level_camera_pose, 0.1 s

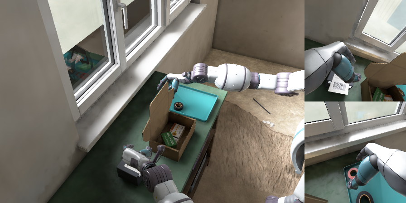R 48 1056 1205, -54 79 -29, -48 0 88, 67, tips 22 -2 154, 21 117 155, 9 54 92. L -76 962 742, 16 56 82, 98 0 -19, 32, tips 22 -22 153, 21 -94 154, 8 -54 93. Camera 1886, -1 68 73, 100 2 0
R512764551446579471452500588067t500500500i500500500m500500500 L481741436516556582598500481032t500500500i500500500m500500500

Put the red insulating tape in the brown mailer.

R512765551446579471452500588066i500498500 L481740435516556582598500481032t500501501
